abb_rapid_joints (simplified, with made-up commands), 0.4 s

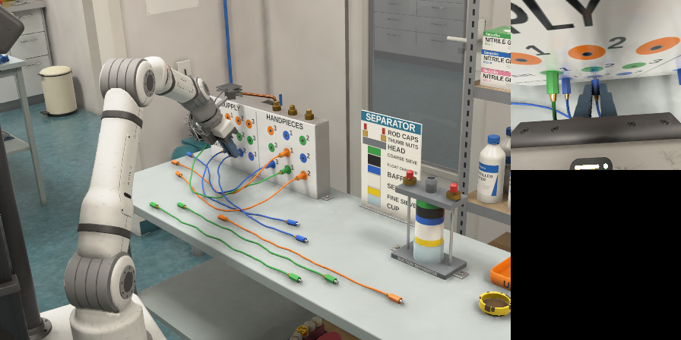R joints -48 28 87 -25 42 50, 556 451 66, 49 12 -86, 24 -97 0, 11. Torso joints 337. Base. Camera -160 -1192 722, 40 84 -37, 89 -45 -6
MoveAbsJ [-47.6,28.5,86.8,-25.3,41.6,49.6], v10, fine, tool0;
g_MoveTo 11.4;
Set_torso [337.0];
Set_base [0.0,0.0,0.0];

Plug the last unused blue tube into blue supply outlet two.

MoveAbsJ [-46.6,30.4,84.4,-26.2,40.5,49.3], v30, fine, tool0;
g_MoveTo 0.3;
Set_base [-0.1,0.0,0.0];
